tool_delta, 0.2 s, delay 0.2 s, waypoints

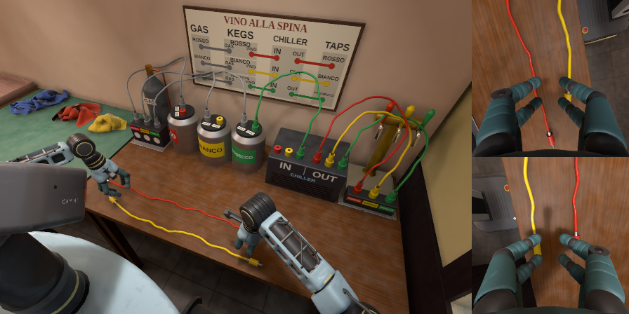R 37 721 357, -6 99 14, 46 -10 88, 25, tips 18 -21 131, 19 21 131, -19 21 131, -19 -21 131. L -442 722 567, 23 97 -1, -59 13 -79, 25, tips 19 21 131, 19 -21 131, -19 -21 131, -19 21 131. Base. Camera 806, 0 70 71, 100 1 0

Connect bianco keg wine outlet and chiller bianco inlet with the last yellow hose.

R487470530512487489501i500501500m500501500r500500500 L474536525484479503501t500501500i500499500m500500500r500500500 B500500500
